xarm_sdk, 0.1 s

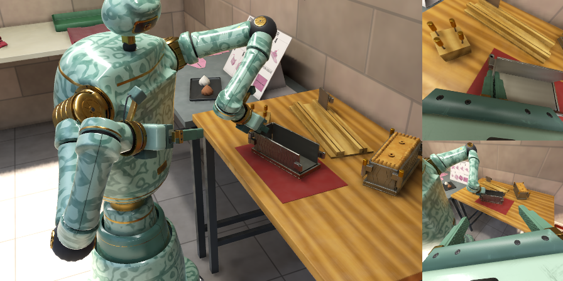R 375 -279 333, 23 91 -35, 96 -16 22, 110. L 410 253 75, 35 65 -67, 88 -48 -1, 2. Base. Camera 797 -1020 799, -36 79 -50, 92 40 -4
right.set_servo_cartesian([375.2, -278.7, 333.0, 147.5, -65.8, 110.5])
right.set_gripper_position(850)
left.set_servo_cartesian([410.3, 252.7, 75.4, -179.6, -48.1, 60.9])
left.set_gripper_position(14)
base.move(0.0, 0.0, 0.0)

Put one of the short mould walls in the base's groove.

right.set_servo_cartesian([375.4, -278.6, 333.0, 147.5, -65.8, 110.5])
left.set_servo_cartesian([410.2, 253.2, 75.0, -179.5, -48.1, 60.9])
left.set_gripper_position(138)
base.move(0.1, 0.1, 0.0)
